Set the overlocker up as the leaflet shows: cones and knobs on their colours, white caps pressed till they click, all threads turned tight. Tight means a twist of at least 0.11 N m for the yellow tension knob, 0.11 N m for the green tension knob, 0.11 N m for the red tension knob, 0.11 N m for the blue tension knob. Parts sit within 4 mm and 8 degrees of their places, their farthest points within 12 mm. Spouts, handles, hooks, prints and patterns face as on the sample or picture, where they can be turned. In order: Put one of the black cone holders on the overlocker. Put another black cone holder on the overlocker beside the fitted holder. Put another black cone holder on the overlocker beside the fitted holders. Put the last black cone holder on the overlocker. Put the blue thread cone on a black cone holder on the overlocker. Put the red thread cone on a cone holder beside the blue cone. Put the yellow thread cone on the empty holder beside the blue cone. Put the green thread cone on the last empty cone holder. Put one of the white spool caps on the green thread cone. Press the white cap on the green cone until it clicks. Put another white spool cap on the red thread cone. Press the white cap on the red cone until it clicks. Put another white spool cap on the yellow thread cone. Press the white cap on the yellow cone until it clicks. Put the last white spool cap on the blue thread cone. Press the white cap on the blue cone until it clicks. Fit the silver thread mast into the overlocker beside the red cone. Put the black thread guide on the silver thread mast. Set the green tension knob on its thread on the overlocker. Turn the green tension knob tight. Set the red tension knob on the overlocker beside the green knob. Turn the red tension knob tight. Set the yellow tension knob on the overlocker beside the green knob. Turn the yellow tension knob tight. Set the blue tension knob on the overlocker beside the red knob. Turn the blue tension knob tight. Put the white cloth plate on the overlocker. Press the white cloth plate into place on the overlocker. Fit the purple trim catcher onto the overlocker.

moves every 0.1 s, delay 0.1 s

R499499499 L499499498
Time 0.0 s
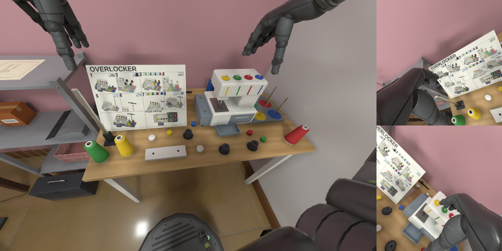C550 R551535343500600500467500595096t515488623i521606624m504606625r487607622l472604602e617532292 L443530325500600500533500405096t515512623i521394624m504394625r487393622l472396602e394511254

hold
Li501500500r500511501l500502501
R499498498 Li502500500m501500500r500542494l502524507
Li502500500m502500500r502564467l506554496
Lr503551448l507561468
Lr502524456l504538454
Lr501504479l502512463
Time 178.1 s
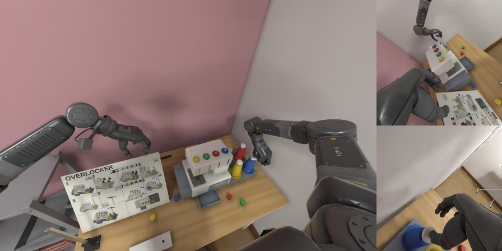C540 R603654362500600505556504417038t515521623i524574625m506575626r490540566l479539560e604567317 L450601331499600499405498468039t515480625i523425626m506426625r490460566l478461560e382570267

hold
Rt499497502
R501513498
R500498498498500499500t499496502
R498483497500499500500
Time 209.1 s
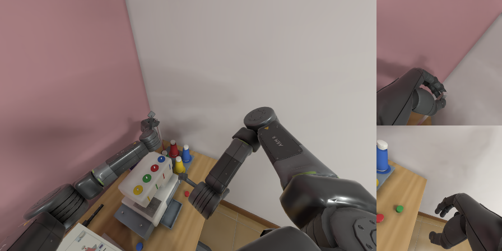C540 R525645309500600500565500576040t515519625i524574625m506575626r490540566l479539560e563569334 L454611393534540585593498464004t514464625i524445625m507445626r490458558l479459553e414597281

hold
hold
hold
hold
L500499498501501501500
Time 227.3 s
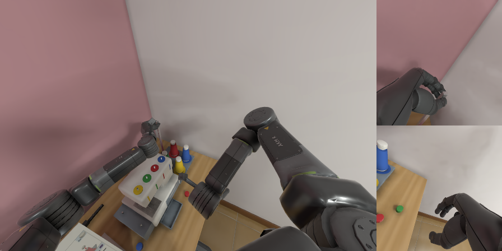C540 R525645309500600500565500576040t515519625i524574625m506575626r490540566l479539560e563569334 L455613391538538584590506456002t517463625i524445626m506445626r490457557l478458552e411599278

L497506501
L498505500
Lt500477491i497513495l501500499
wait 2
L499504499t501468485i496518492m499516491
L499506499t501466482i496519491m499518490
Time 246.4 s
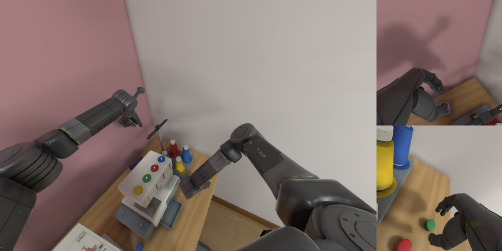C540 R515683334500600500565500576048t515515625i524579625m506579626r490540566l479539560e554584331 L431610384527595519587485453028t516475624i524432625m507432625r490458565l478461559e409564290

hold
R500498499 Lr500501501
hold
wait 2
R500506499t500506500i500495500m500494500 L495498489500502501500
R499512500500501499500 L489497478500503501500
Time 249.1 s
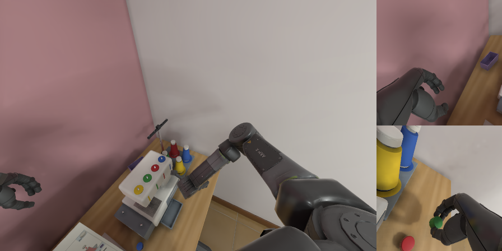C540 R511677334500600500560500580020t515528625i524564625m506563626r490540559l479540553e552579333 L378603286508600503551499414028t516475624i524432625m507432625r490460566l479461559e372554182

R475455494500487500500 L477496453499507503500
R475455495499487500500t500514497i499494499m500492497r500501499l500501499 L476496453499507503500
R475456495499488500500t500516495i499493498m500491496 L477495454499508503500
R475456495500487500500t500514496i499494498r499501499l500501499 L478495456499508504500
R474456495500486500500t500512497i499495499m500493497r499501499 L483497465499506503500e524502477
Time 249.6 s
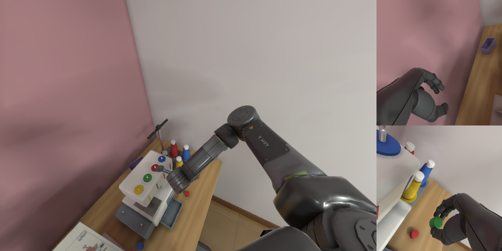C540 R498655332500600500542500591020t515528625i524564625m506563626r490542557l478541552e548567336 L366601262503600502540500408028t516475624i524432625m507432625r490460566l479461559e386551162

R472457494500486500500 L488498476499504502500
R470460494500485500500r500501499 L494498489
R467462494499484500500
R466466494499483500500 L501499501
R466470494500482500500
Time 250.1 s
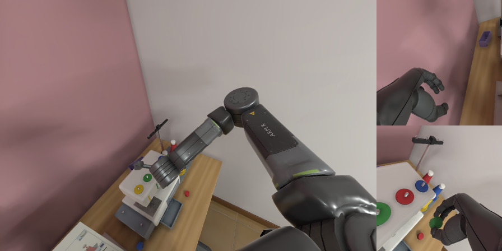C540 R480630328501600500512500599020t515528625i524564626m506562626r490543556l478542551e540549336 L360600251500600501534501406028t516475624i524432625m507432625r490460566l479461559e394552155

R465476493500482500500
R465482493500483501500 L501499501
R466488493500483501500
R468491493500483501500
R475497495500487500500
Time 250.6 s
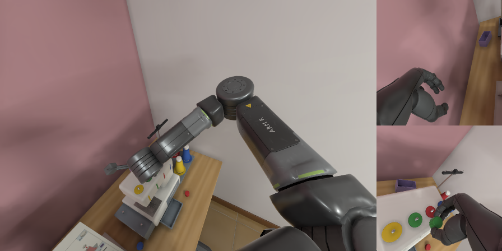C540 R463621324501600500481500598020t515528625i524564626m506562626r490543556l478542551e532543334 L360600251500600501534501406028t516475624i524432625m507432625r490460566l479461559e394552155

R483502497500491500500
R492510499
R499515501499499501500
R502511501
hold
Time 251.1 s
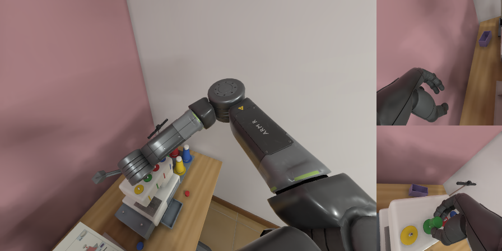C540 R454624322501600500467500594020t515528625i524564626m506562626r490543556l478542551e528545333 L360600251500600501534500406028t516475624i524432625m507432625r490460566l479461559e394552155

hold
hold
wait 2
R502500502 L502499502
L502499503
L502499502
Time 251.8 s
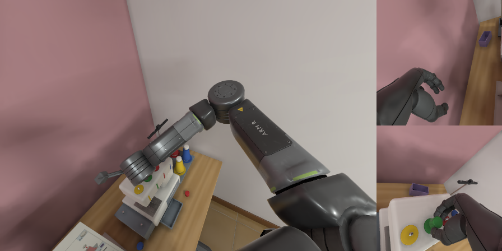C540 R455625323501600500467500595020t515528625i524564626m506562626r490543556l478542551e528546333 L360600252500600501534500406028t516475624i524432625m507432625r490460566l479461559e394552155

hold
hold
R501500500501500501500
R502502500501499502500
R502504500
R502506500
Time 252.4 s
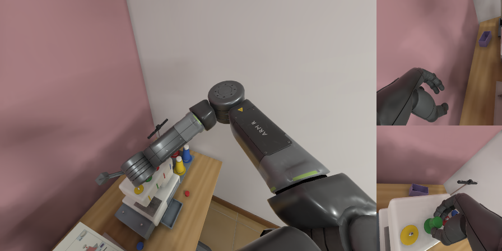C540 R455626323499600501467499594020t515528625i524564626m506562626r490543556l478542551e529547333 L361600252500600501534500406028t516475624i524432625m507432625r490460566l479461559e394552155

R501508501
R501508501
R501504500
hold
Rt500514497i499495498m500492497
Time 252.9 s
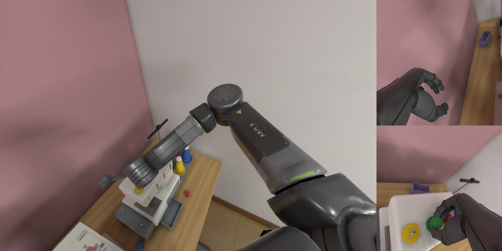C540 R455629322499600501467499594020t515528625i524563625m506562625r490543556l478542551e528549333 L361600252500600501534501406028t516475624i524432625m507432625r490460566l479461559e393552155

Rt501515496i499494498m500491497
R501500501500501500500t501516495m500491496
R500500501500502499500
R500500501499506499500
R500500501499516499500t501517495i499494498
R500500501500528500500t502520495i499492498m500489496
R500499501500540500500t502522493m500489495
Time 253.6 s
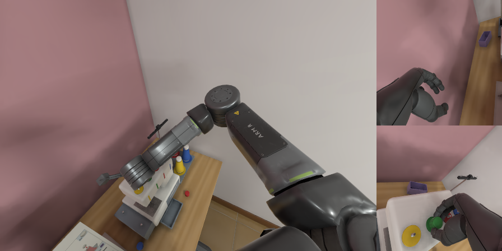C540 R455629323500600500484500599020t514528624i524563625m506562625r490543556l478542551e522551332 L360600252500600501534501406028t516475624i524432625m507432625r490460566l479461559e393552155

R500499501500547500500e474537489
R500500501500550500500t503521494e479553488
R501500501500550500500t504519495i498494498
R501500501500551500500t505518495m499489496e475510485
R500500501500551500500t504518495e475493486
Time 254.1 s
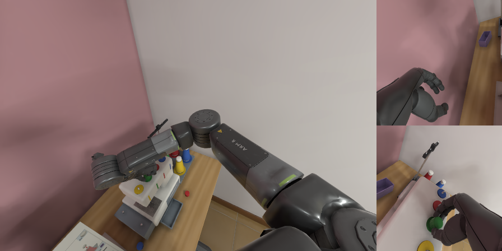C540 R455629322500600500566500575019t513528625i524563625m507562625r490543556l478542551e510567325 L361600252500600501534501406028t516475624i524432625m507432625r490460566l479461559e393552155

R500500501500551500500t504517495i499494498m499490496e480490488
R500499501500551500500e484495489
R500499502500551500500e489501492
R501500502500550501500t503518495i499492497m500489495
R501500502501551501500t502519495
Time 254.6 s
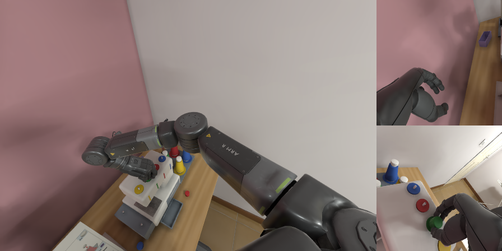C540 R455629322501600500599499490019t515529624i524564625m506563625r490543556l478542551e504566321 L361600252500600501534501406028t516475624i524432625m507432625r490460566l479461559e394552155

R501499502500551500500m500488495
R501499502500552500500t503520494i498491498
R501500502500552501500
R501500502500551501500
R502500502500550501500t502518494i499492497m499489495
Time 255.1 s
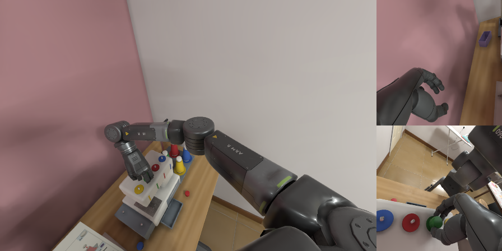C540 R455629322500600500557500418019t515528625i524564625m506562625r490543556l478542551e511571325 L361600252500600501534500406028t516475624i524432625m507432625r490460566l479461559e394552155

R502500502500551500500t501517495
R501500502500552500500t501516496i499493498m500490496
R501499502501552501500t502518495m500489496
R502499502501551501500t502519494i498492497m500489495
R502500502500551501500i498492497
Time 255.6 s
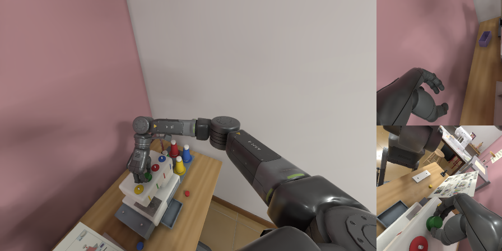C540 R455629322501600501467501406019t515528625i524564625m506562625r490543556l478542551e534575333 L361600252500600501534500406028t516475624i524432625m507432625r490460566l479461559e394552155

R502500502500551501500t502518495i498492498
R502499501500544501500t502519495e532486504
R501499501500535501500t502520494i498490498m499487495
R501499501500520501500
R501499500500507501500t501516496i499493498m500490496
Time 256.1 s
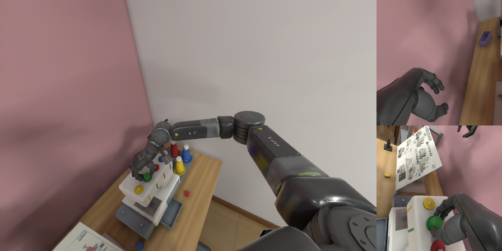C540 R455629322501600500407501464019t515528625i523564626m506562625r490543556l478542551e553571336 L360600252500600501534500406028t516475624i524432625m507432625r490460566l479461559e393552155

Rt501512497i499495498m501492497
Rt501511497
Rt500508498i500497499m500495498
R502497501500498500500t500503499i500499500m499498499
R502496501500494500500t499500500i500500501m499500500
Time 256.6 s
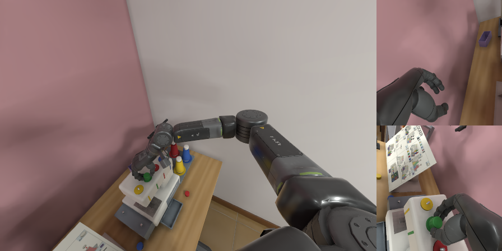C540 R455629322500600500406500466020t516527625i524564625m506562625r490543556l478542551e554571336 L360600251500600501534500406028t516475624i524432625m507432625r490460566l479461559e394552155

R501496500501483500500t500499500i500501500m500501500
R501497500500471500500t500498500i499501499m500501499
R501499500500460500500t500497500i499502499m500502499
R501499500500452500500t500495500i500505500m500506500r500499501l500499501
R501499500500448500500t500494500i500508500m500509500r500499502l500500503
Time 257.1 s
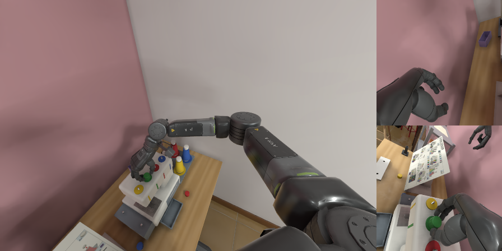C540 R455628322501600500433501425027t515525625i523568625m506566625r490543556l478542551e542573335 L360600252500600501534500406028t516475624i524432625m507432625r490460566l479461559e393552155

R501499500500448500500i500505500r500498506l500499503
R501499500500448500500t500498500i500502500m501503500r500499504l501498506
R501500501500448500500r500497504
R501500501500447500500r500498503l500500503
R501499501501448500500r500499503l500500502
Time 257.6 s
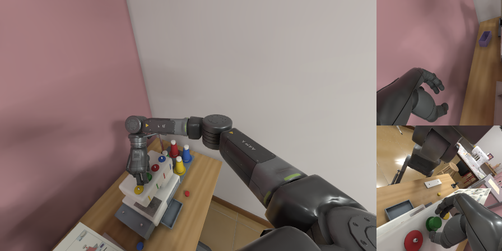C540 R455628322500600500514500401038t515520625i523573626m506573625r490540561l478539557e522572330 L361600252500600501534500406028t516475624i524432625m507432625r490460566l479461559e394552155

R501499501501448500500
R502499501501448500500
R502500501501448500500r500501501l501500501
R501500501502448500500r500501501
R501499501501448500500r500501501
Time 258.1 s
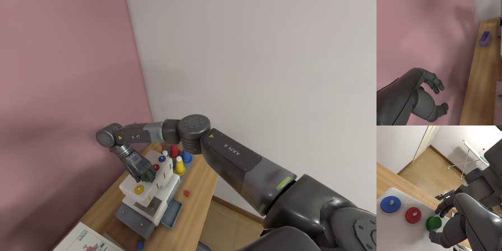C540 R455628322500600499590500456038t515520625i524573626m507573626r490539564l478539559e505566322 L361600252500600501534500406028t516475624i524432625m507432625r490460566l479461559e394552155

R501499501500448499500e499490500
R501500500500449500500r500500501e504497504
R501500500500449500500e513501508
R501499501500449500500e516503510
R501500500500448500500e522509512
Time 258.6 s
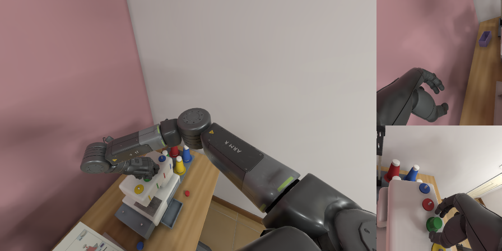C540 R455627323500600500587500549038t515520625i524573626m507573626r490540566l479539560e507562324 L361600252500600501534501406028t516475624i524432625m507432625r490460566l479461559e394552155

R501500500500449500500e527506514
R501499501500449500500 L501499501
R501499501500449500500
R501499500500449500500
R501499500500448500500
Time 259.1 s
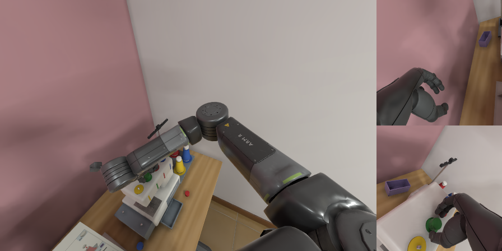C540 R455627323500600500508500600038t515520625i524573626m507573626r490540566l479539560e522560331 L361600252500600501534501406028t516475624i524432625m507432625r490460566l479461559e394552155

R501499501499450500500
R501499501499457500500
R501499501500465501500
R501500501500480501500
hold
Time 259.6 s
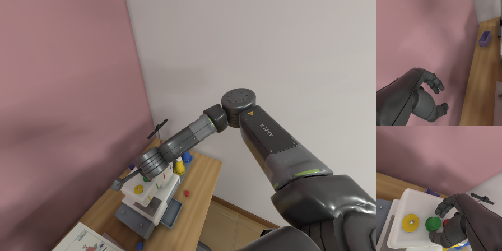C540 R455627322500600501430500572038t515520625i524573626m507573626r490540566l479539560e540552336 L361600252500600501534500406028t516475624i524432625m507432625r490460566l479461559e393552155

R500500501499499500500
hold
R501499501
Rt500505500i500497500m500497500
R501501500t500510500i500491500m500491500
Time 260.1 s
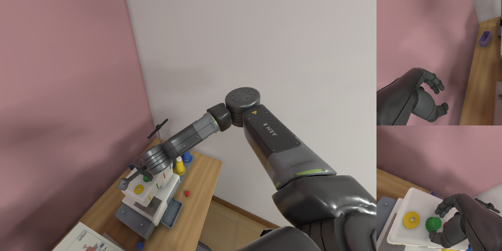C540 R455627322500600500426500567038t515520625i524573626m507573626r490540566l479539560e542552336 L361600252500600501534500406028t516475624i524432625m507432625r490460566l479461559e393552155

R501502500500501500500t500507500i500489500m500489500
R501502500500503500500t500507500i500494500m500494500
R501501501500506500500t500504498m500499499
R501501501500517500500t501515495i499495498m499495497r500501498l500500498
R501501501500529500500t502524491i498490496m499490495r500500497e474506496
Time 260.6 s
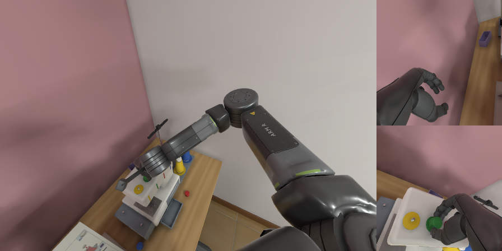C540 R455628322500600500435500576021t515528624i524565626m507564625r490540566l479539559e539554336 L360600252500600501534501406028t516475624i524432625m507432625r490460566l479461559e393552155

R500500501500541500500t503528490i498487495m499488495l500500497
R500500502500548500500t504531487i498485494m499486494r500500497
R500499502500551500500t505533486i498484494r500500497l501501498
R501499502500552500500i498485495r500500497l501501498
R500499502501552500500t505532487r500500497l501501498e466531483
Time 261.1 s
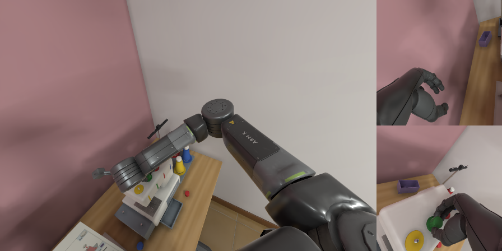C540 R455629322499600499517501599018t514530624i524563625m505563624r490540561l479540555e520562331 L361601252500600501534501406028t516475624i524432625m507432625r490460566l479461559e394552155

R501499502501552499500t505530488i497486496m500488495l500500498
R501500502500553499500t505528489i497487496r500501497l500500498e469506483
R501500502500552500500t504526491i498488496m501490496l500500498e471487485
R501499502500552500500t503524491l500500498e478485488
R501499502500552500500t503523492i498489496m500491496r499501499l500501498e483493489
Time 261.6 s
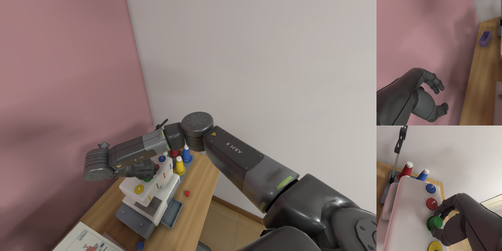C540 R455628322500600500591500542019t515529624i524564625m506564625r490541557l479541552e507564323 L361600252500600501534501406028t516475624i524432625m507432625r490460566l479461559e394552155

R501499502500552500500t503522492r499501499e488500491
R501500502500553501500t504521493l500501499
R502500501500552501500r500501499
R502499501500552500500t504524492i499487496m500489496r500502499
R502499501500551500500t503526490i499486495
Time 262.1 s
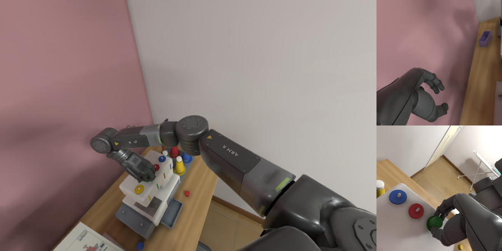C540 R455629322501600501585500448019t515529624i523564625m505563624r490542556l478542551e506568322 L361601252500600501534500406028t516475624i524432625m507432625r490460566l479461559e394552155

R502500501500552501500t503527490m500489495
R502499501500552501500
R502499501500552501500t504526490m500489495e538507518
R501499501500552501500
R501499501500553501500
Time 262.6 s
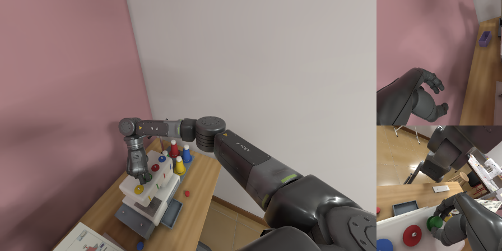C540 R455629322501600501505501400019t515530624i524564625m506564625r490543556l478542551e524573330 L361600252500600501534500406028t516475624i524432625m507432625r490460566l479461559e394552155

R502499501500552501500
R502499501500552501500
R501499501500551501500
R501499501501549502500
R501499500501544502500
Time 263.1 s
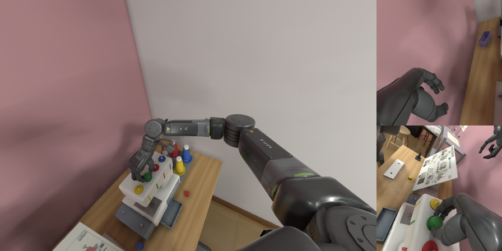C540 R455629322502600500427501431019t515530624i525564625m506564624r490543556l478542551e544574335 L361600252500600501534500406028t516475624i524432625m507432625r490460566l479461559e393552155

R501499500500537502500
R500498500499522501500
R500498500500508501500
hold
R500498500500500500500
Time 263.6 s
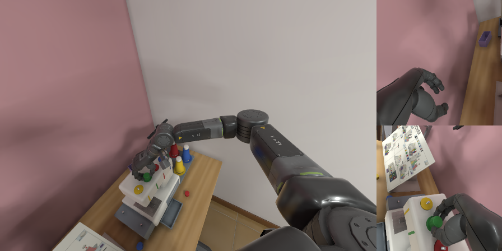C540 R455629322500600500405500470019t515530624i525564625m506563624r490543556l478542551e554570336 L360600252500600501534500406028t516475624i524432625m507432625r490460566l479461559e393552155

hold
Rt503521493i497488496m500491496
R500497500500498500500t501508498i499496499m500497499
R501495500500495500500t500499500i500501500m500501500
R501495501500484500500
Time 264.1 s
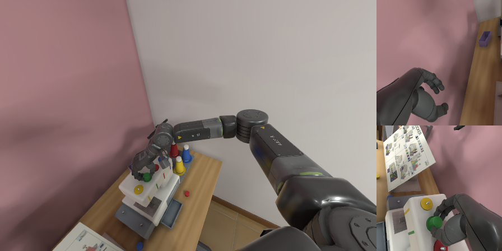C540 R455628322500600500405500468020t516529624i524564625m506564625r490543556l478542551e554570336 L360600252500600501534500406028t516475624i524432625m507432625r490460566l479461559e393552155

R501497501500472500500t500499500i500502500m500502500
R501499500500461500500t500498500i500502500m500502500
R501500500500453500500t500495500i500505500m500505500r500499501l500500501
R501500500500448500500t499493500i500506500m500507500r500498503l500498504
R501500500500448500500t499495500r500497505l500499503
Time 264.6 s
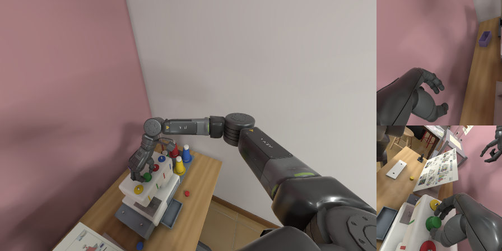C540 R455628322500600500453500412031t515523624i524570625m506570625r490542557l478541552e538573334 L360600252500600501534500406028t516475624i524432625m507432625r490460566l479461559e393552155

R501499501500449500500r500498506l501498505
R501499501500448500500l501500503
R501500500500448500500i499500500l500500503
R501500500501448500500r500500502l500500502
R502500501501448500500r500500502
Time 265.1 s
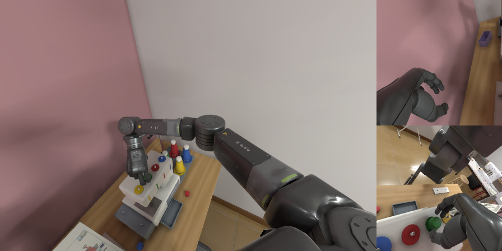C540 R455627322499600499538499407037t515521624i524573625m506573625r490540563l478540557e518571328 L361601252500600501534500406028t516475624i524432625m507432625r490460566l479461559e394552155

R502499502502449499500r500500502l500500501
R501499501502448500500r500500502l501500501
R501500501501448500500
R501500501500448500500
R502499501500448500500l500499501
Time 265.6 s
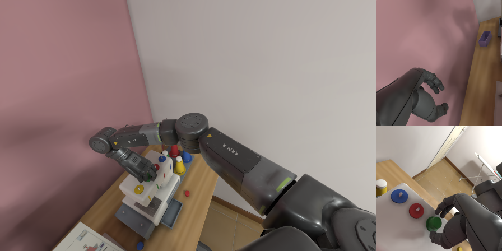C540 R455628323500600500598500479037t515521624i523573625m506573625r490540566l479540559e505565322 L361600252500600501534500406028t516475624i524432625m507432625r490460566l479461559e394552155

R502499500500449500500e505494504
R501500500500449500500e511501507
R501500500500449500500e515506509
R501499501500448500500e519505511
R501499501500449500500e524505513
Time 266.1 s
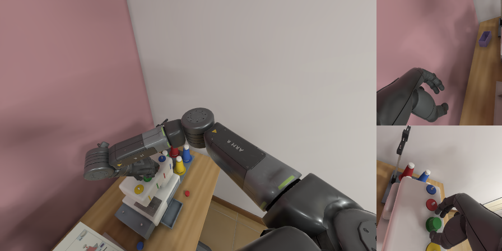C540 R455627323500600500566500575037t515521624i523573625m506573625r490540566l479539560e512564326 L361600252500600501534501406028t516475624i524432625m507432625r490460566l479461559e394552155

R501500501500449500500
R500500500500449500500e529488514
R500498500500449501500
R501499500500449501500
R502500501500450500500
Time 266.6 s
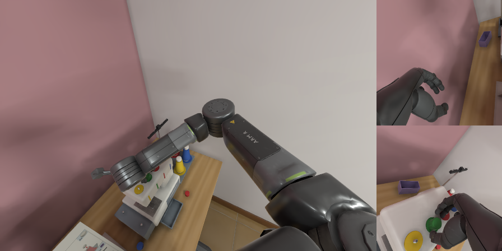C540 R455627322500600500475500597037t515521624i523573625m506573625r490540566l479539560e529557334 L361600252500600501534500406028t516475624i524432625m507432625r490460566l479461559e394552155

R501500501500456500500
R501499501500463500500
R501499501499478500500
hold
hold
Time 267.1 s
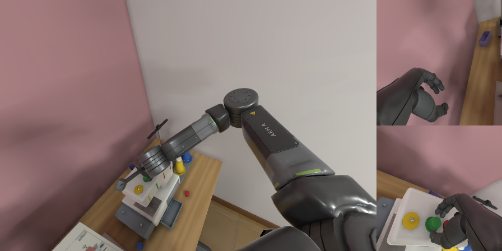C540 R455627322501600500429500570037t515521624i523573625m506573625r490540566l479539560e541553336 L360600252500600501534500406028t516475624i524432625m507432625r490460566l479461559e393552155

hold
R501502501t500505500i500496500m500496500
R501504501t500510500i500490500m500490500
R501503500500502501500t500503500i500499500m500499500
R501501500500506501500t501514497i499494499m500494498r500500498l500501498
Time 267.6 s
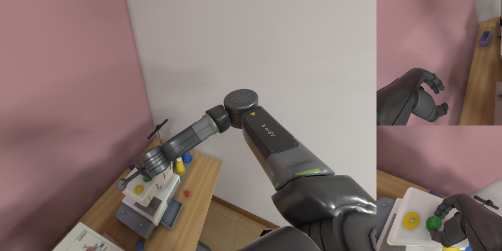C540 R455629322500600500430500571025t515526624i523566625m506567625r490540566l479539560e541554336 L361600252500600501534501406028t516475624i524432625m507432625r490460566l479461559e393552155

R500500501500517500500t503525491i499490496m500490495r500500497l501500497
R500499501500530500500t504535485i498482494m500483493r500500497l501501497
R499499501500541500500t505533486i498484495m500487495r500500497l501501497
R499499502500548500500i498484495m499487495r500500497
R499499502501552500500r500500497l500500498
